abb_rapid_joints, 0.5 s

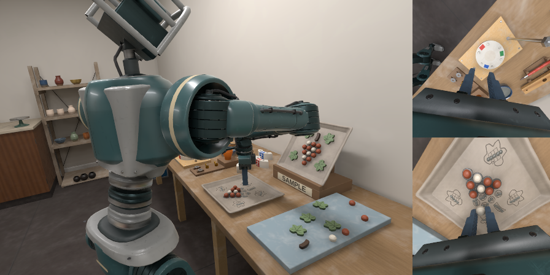R joints 80 20 -104 91 -100 73 127, 444 -50 69, 0 0 -100, 81 59 0, 19. L joints 88 43 -84 40 86 -92 97, 591 460 222, 1 -1 -100, 99 17 1, 30. Torso joints 431. Base. Camera -326 -569 528, 70 66 -27, 66 -75 -8
T_ROB_R: MoveAbsJ [79.9,20.2,-103.9,90.5,-100.0,72.8,126.8], vmax, fine, tool0;
T_ROB_R: g_MoveTo 18.9;
T_ROB_L: MoveAbsJ [88.3,42.8,-84.1,39.9,85.9,-91.7,96.8], vmax, fine, tool0;
T_ROB_L: g_MoveTo 29.9;
Set_torso [431.2];
Set_base [0.0,0.0,0.0];

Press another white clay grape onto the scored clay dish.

T_ROB_R: MoveAbsJ [77.1,17.7,-104.8,87.0,-102.0,70.6,126.8], vmax, fine, tool0;
T_ROB_R: g_MoveTo 16.1;
T_ROB_L: MoveAbsJ [88.2,42.8,-84.1,39.9,85.9,-91.7,96.8], vmax, fine, tool0;
Set_base [0.1,0.1,0.0];
